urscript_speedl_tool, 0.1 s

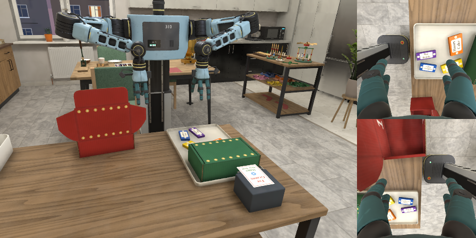R -173 364 1088, 0 100 0, -29 0 96, 112, tips 19 -66 131, 19 66 131, -19 66 131, -19 -67 131. L 117 365 1171, -1 100 0, 28 0 -96, 112, tips 19 66 131, 19 -66 132, -19 -66 131, -19 66 131. Base. Camera 1371, 1 40 92, 100 -2 0

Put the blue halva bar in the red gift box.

speedl(in_tool([-0.004, 0.000, -0.001, 0.00, 0.00, 0.00]), a=5) # right
rq_move(0) # right
set_thumb([0.000, 0.000, 0.000]) # right
set_index([0.000, 0.000, 0.000]) # right
set_middle([0.000, 0.000, 0.000]) # right
set_ring([0.000, 0.000, 0.000]) # right
speedl(in_tool([0.004, 0.000, 0.001, 0.00, 0.00, 0.00]), a=5) # left
rq_move(0) # left
set_thumb([0.000, 0.000, 0.000]) # left
set_index([0.000, 0.000, 0.000]) # left
set_middle([0.000, 0.000, 0.000]) # left
set_ring([0.000, 0.000, 0.000]) # left
set_base([0.069, 0.209, 0.00])
